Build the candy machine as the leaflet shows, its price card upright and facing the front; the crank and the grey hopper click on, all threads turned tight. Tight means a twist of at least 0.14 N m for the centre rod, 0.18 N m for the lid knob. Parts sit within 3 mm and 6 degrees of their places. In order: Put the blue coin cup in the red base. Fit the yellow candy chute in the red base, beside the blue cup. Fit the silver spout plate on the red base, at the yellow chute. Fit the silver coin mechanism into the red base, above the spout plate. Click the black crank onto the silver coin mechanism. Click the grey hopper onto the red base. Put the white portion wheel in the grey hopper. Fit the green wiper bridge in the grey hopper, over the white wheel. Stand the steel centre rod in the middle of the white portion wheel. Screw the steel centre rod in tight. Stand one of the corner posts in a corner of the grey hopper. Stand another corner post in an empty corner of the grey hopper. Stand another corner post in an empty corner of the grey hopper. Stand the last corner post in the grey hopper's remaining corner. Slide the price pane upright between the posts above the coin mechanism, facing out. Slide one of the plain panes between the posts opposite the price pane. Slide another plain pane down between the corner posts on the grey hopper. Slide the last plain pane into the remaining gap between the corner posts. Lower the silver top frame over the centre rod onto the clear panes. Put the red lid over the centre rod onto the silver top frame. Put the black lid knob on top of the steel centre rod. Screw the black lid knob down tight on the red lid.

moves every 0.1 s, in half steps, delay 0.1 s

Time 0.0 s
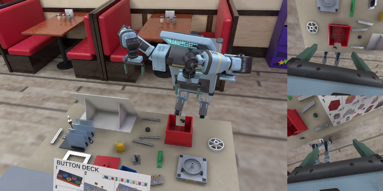C535 R476681567500600500407500537110e460635642 L554681502500600500407500537110e628642514

hold
R500494500 L500494500e499512491
R499480502e496490501 L499480502e492524480
R502464501e494478500 L501462503e486522478
R502450501497500501500e497466501 L500450500498500499500e482512485
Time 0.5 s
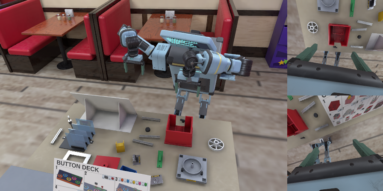C535 R476678568500600500407500537110e460634642 L554677502500600500407500537110e628645512

R500446500e502458501 L500446500e480502491
R499448502e502456501 L499450502e480496495
R500452500e503454499 L500454500500500500500e485486499
R501458498e503454499 L500460500e492476504
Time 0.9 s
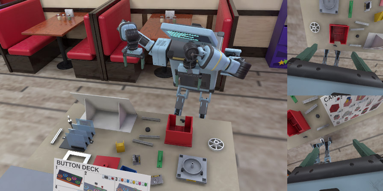C535 R476666568500600499407500537110e460626642 L554666502500600499407500537110e623645510

R501472498503500499500e501458498 L500472500e498470506
R499488497e499470497 L499488497503500499500e501480503
L499502496
hold
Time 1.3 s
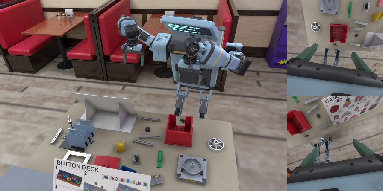C535 R476661567500600500407500537110e460617642 L554661502500600500407500537110e623640510

R500500500
hold
L499498502
hold
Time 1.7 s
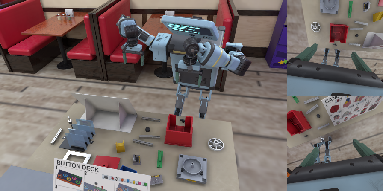C535 R476661567500600500407500537110e460617642 L554661502500600500407500537110e623640510

R503500499499502497500
R507500498496506494500
R512498496494508492500
R516498495492512487500e502500511
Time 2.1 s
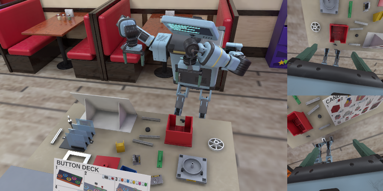C535 R477661567503600498408504540110e460617642 L554661502500600500407500537110e622640510

R522496493489516483500e502500518
R527494490488520479500e502502520
R530492487488524475500e501504522
R533488484485528470500e500508523
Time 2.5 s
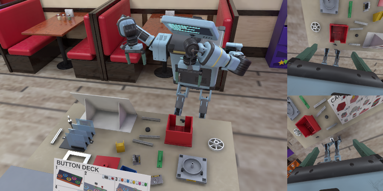C535 R482660565516598489416519550110e460618645 L554661502500600500407500537110e622640510

R536482483484530467500e499510527 L500498500
R536476481483534463500e499510529
R537468477483538456500e498512531
R537458472483540450500e500514532
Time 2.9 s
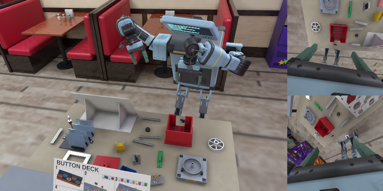C535 R491655560538587468443549566110e460620653 L554661502500600500407500537110e622640511

R533450471485544444500e500518532
R529442472487546439500e497522533
R520432471489546433500e497522533
R510424470491548427500e497524533
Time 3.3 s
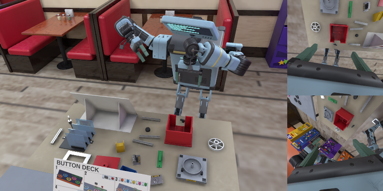C535 R497645554555565448486569571110e460623658 L554661502500600500407500537110e622640510

R497420472493550422500e497528533
R484416473495548416500e497530533
R468416476497546410500e496534530
R452420479499544404500e495536528
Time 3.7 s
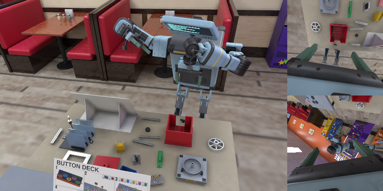C535 R495627548559526424552560561110e460628665 L554661502500600500407500537110e622640510

R437426485502542401500
R424438489504540396500
R411454493505536392500
R405474495506534390500
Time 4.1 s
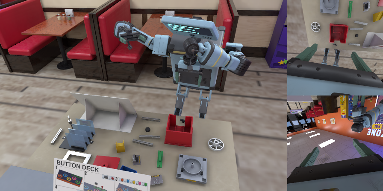C535 R481613545538489408592499538110e459635670 L554661502500600500407500537110e622640510

R401494498508532389500
R403518501510530389500
R408540503512526390500
R417562501512526390500e489538501
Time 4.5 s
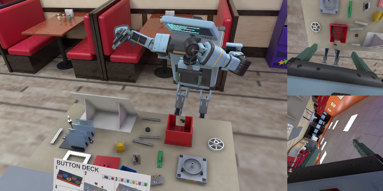C535 R460613545501479402566427516110e457644673 L554661502500600500407500537110e622640510

R432580502516526391500e487540495
R450598504519524394500e489536496
R466608507522524400500e489532494
R480610510523524407500e487534483
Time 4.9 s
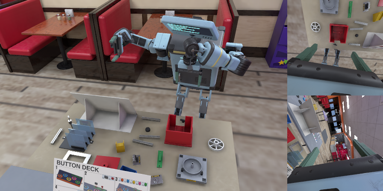C535 R446632546475502403493400499110e455651673 L554661502500600500407500537110e622640510

R490606509525526415500e484530478
R502602507526524422500e482528471
R512594508530522430500e482522466
R523588514532520437500e481522462
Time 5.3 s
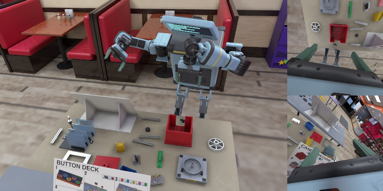C535 R445654548470538412435425489110e452658669 L554661502500600500407500537110e622640510

R532580517534520444500e483518463
R539572522536518451500e485514463
R542564527536516457500
R545554530536514464500
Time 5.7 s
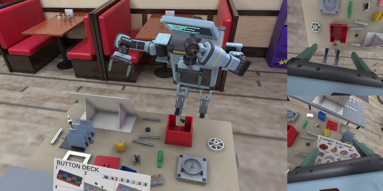C535 R453671552481568429409460486110e449662662 L554661502500600500407500537110e622640510

R543544534536514468500
R541536535536512474500e490502467
R536530536535510478500
R533524534531508483500
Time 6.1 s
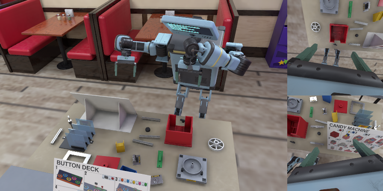C535 R462680559493587451402485488110e446663655 L554661502500600500407500537110e622640510

R529518533530508487500
R523510531527508490500
R520506528523506493500
R514504526519504494500
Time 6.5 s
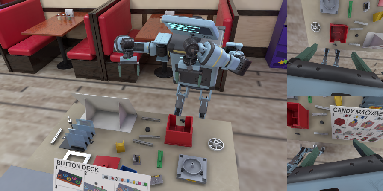C535 R468683566499596471400497492110e445664649 L554661502500600500407500537110e623640510

R512504521516502497500
R509502516513502498500
R507500511509502499500
R502500505
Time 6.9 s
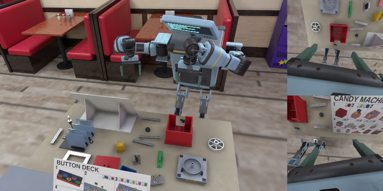C535 R470684570501598481400500494110e445664645 L554661502500600500407500537110e623640511

hold
hold
hold
L512506496e516496497
L524514491500498500500e534490495
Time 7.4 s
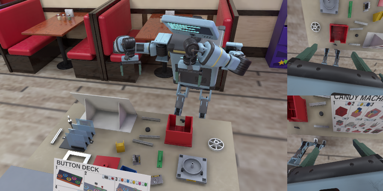C535 R471684571501598482400500494110e445664645 L554661502500600500407500537110e623640511

L545526486500494500500e560490491
R502500501 L561534481499492502500e579486491
L579544474500490500500e595488494
L590550471500488500500e599506494
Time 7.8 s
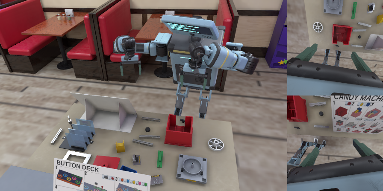C535 R471684571501598482400500494110e445664645 L563666499500600500406500534110e635638509

L594554471502488501500e596528492
L594556471502488501500e592534497
L595554469500488500500
L593552470500488500500
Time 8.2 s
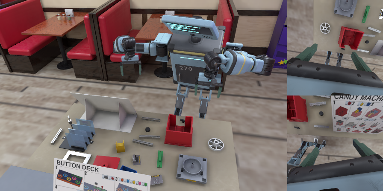C535 R471684571501598482400500494110e445664645 L582678492499600500403499525110e656642508

L593552470500488500500
L593554470501488498500
L594554471501488498500e578530526
L594554471500490500500e573528529
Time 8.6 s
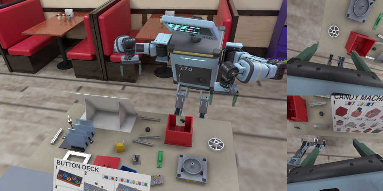C535 R471684571501598482400500494110e444665645 L602689486499600500401500516110e674650510

L593554470500490500500e569528532
L593556470501488498500e561532531
L593552468500488500500e558526535
L593552470500488500500e557526538
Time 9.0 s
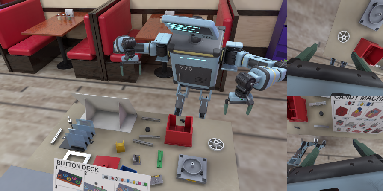C535 R471684571501598482400500494110e445664645 L623701479500600500400500508110e689657517

L594554471498488499500e547520535
L594556471500488500500
L593554470500488500500
L593554470498488499500
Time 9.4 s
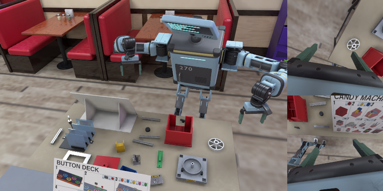C535 R471684571501598482400500494110e445664645 L643713473499600500400499499110e700661525

L594554471498488499500
L595554469500488500500
L595554469500488500500
L591552470501488498500
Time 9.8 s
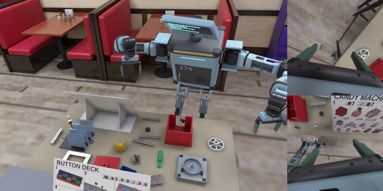C535 R471684571501598482400500494110e445664645 L666726465499600500401499489110e706666531

L583546473499490497500
L568540479498492499500e502502501
L549528485498494499500
L531516489498496499500
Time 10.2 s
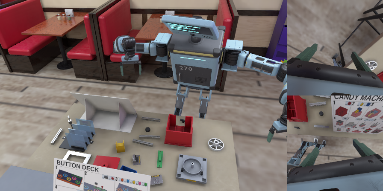C535 R471684571501598482400500494110e445664645 L681735460500600500402500483110e707668532

L515510494
L505504498
hold
hold
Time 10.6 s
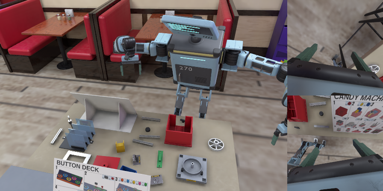C535 R471684571501598482400500494110e445664645 L685738459500600500402500481110e707668532

B501499499
B503497496
B506493492
B509488487
B513484482
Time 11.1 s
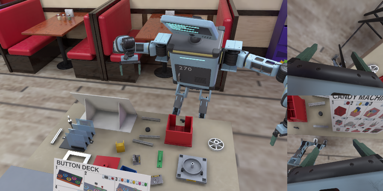C535 R469684572501598482400500495110e443664646 L682738457500600499402499482110e704668530

B516481478
B518477475
L500500500 B520474472
B523471468
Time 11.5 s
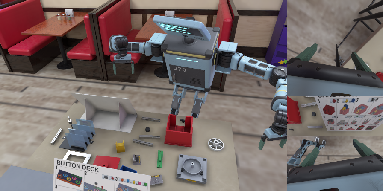C535 R456684576499598482400500502110e435664652 L661738449500600500401500488110e688668520

B525468465
B526466462
B528464460
B529462459
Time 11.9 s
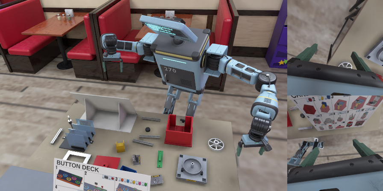C535 R435684586498598482401500512110e422664664 L626738438500600500400500499110e660668506

B530461457
B530460456
B531460456
B531460456
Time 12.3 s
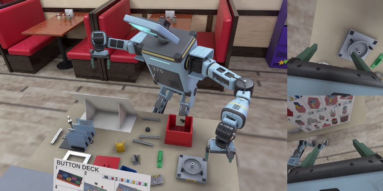C535 R411684601496598483403500525110e408664680 L581738430500600500401500512110e624668493

B530461457
B529462458
B528463459
B528464461
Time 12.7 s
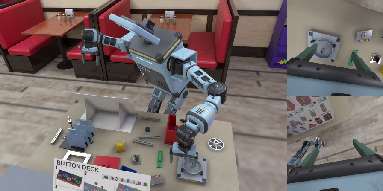C535 R386684622493598484408500538110e394664703 L530738428500600500403500526110e577668483

B526467464
B524470466
B522472469
B519475472
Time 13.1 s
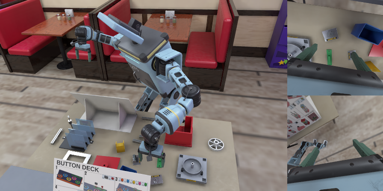C535 R369684640491598484412500548110e386664718 L491738431500600500407500536110e546668481

B517478476
B514482480
B511487485
B508491489
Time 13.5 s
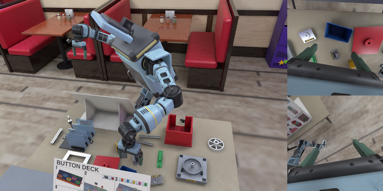C535 R361684651491598485416500554110e383664727 L470737435500600500409500542110e530668481

B505494493
hold
hold
hold
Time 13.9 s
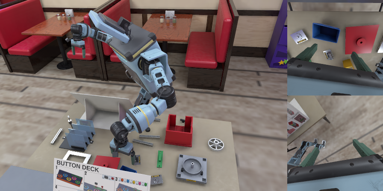C535 R358684655490598485417500555110e382664730 L462737437500600500410500544110e523668482

hold
hold
hold
hold
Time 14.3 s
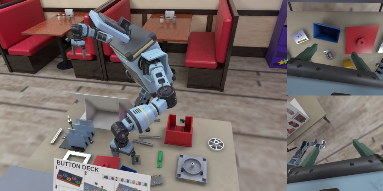C535 R358684655490598485417500555110e382664730 L462738436500600500410500544110e524668482

hold
L503502492
L505506485
L510512472
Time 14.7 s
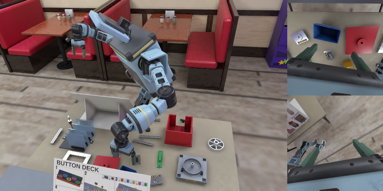C535 R358684655490598485417500555110e382664730 L463738436500600500410500544110e523668482

L515516461500498500500
L517518457
L516516459
L513512468
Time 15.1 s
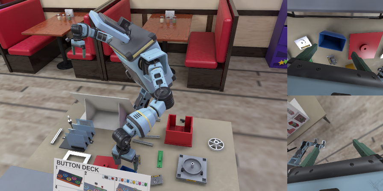C535 R358684655490598485417500555110e382664730 L466741428499600500410499543110e520669481

L508508477
hold
hold
L500500500
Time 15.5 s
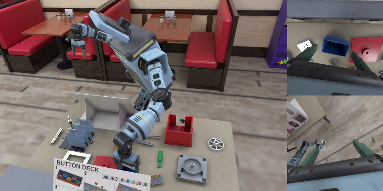C535 R358684655490598485417500555110e382664730 L467743424499600500410499543110e516671481

hold
hold
L501506498
L499512497
L499520497
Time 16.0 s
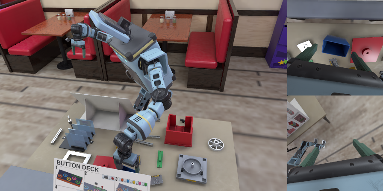C535 R358684655490598485417500555110e382664730 L467743423500600500410500543110e516671481

L499526497
L501528498
L500526500
L500518500
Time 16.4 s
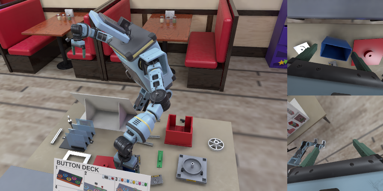C535 R358684655490598485417500555110e382664730 L467749423499600500410500543110e514673481

L500512500
L500506500
hold
hold
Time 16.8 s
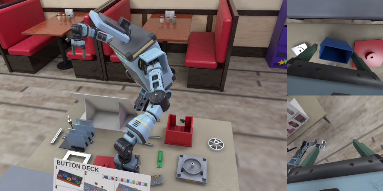C535 R358684655490598485417500555110e382664730 L467751423499600500410500543110e513674481

L500500500500500500460
L500500500500502500460
L500500500500502500460
L500500500500500500460
L500500500500498500490
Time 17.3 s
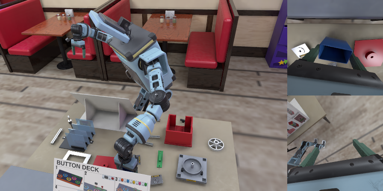C535 R358684655490598485417500555110e382664730 L467751423499600500410500544089e513674481

L500500500500500500490
L500498500500500500490
L500492500
L500484500
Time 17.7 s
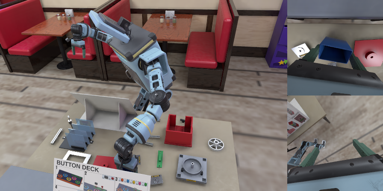C535 R358684655490598485417500555110e382664730 L467751423499600500410500543089e513674481

L500476500
L500468500
L500472500
L500480500
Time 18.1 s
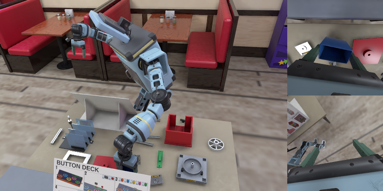C535 R358684655490598485417500555110e382664730 L467746423499600500410500543089e515673481

L500490500
hold
hold
L497494509500504500500
